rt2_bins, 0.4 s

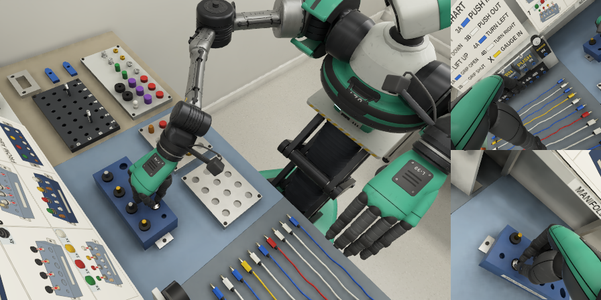R 657 -130 79, 0 -1 -100, 100 0 0, 0, tips 15 38 124, 17 54 126, 7 44 74, -10 40 66, -21 39 60. L 475 181 296, 0 0 -100, -100 0 0, 96, tips 15 12 123, 21 -106 124, 4 -106 125, -13 -107 122, -28 -104 102. Base. Camera 814 157 727, -47 -37 -80, -74 66 13

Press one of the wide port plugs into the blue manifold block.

0 128 128 114 128 128 128 255 129 134 126 129 122 126 128 128 127 128 128 128 128 129 127 128 128 128 128 128 128 0 128 128 128 128 128 128 128 128 128 128 128 128 128 128 128 128 128 128
